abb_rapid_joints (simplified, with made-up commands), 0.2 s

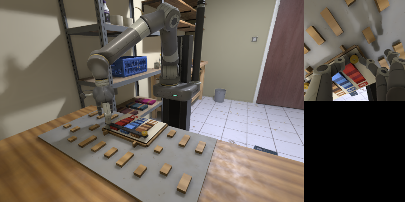R joints -29 37 -52 104 17 66 70, 585 -92 76, 0 0 -100, -57 -82 0, 28, tips 0 -27 176, 30 95 176, 0 24 178, -30 97 176. Torso joints 663. Base. Camera 1014 457 408, -79 -51 -35, -53 85 -3
MoveAbsJ [-29.4,37.0,-51.8,104.0,16.7,66.2,69.7], v10, fine, tool0;
g_MoveTo 27.5;
Set_thumb [0.0,-26.9,176.0];
Set_index [30.3,95.1,175.9];
Set_middle [0.0,23.9,178.5];
Set_ring [-30.3,97.2,175.8];
Set_torso [663.0];
Set_base [0.0,0.0,0.0];

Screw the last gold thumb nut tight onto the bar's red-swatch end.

MoveAbsJ [-29.4,37.0,-51.8,104.0,16.7,66.2,69.6], v10, fine, tool0;
g_MoveTo 31.8;
Set_thumb [0.0,-29.0,176.0];
Set_index [30.3,103.6,171.4];
Set_middle [0.0,26.5,178.5];
Set_ring [-30.3,104.7,171.3];
Set_base [0.2,0.0,0.0];
